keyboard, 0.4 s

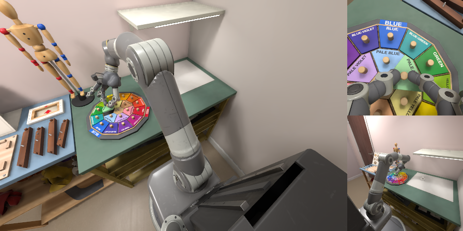R -373 476 458, -30 81 -50, -89 -4 46, 11, tips 0 -20 176, 30 113 167, 0 14 179, -30 110 168. Base. Camera 556, 0 79 61, 100 0 0

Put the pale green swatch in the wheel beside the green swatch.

> a8 f17 s4 q2 x11
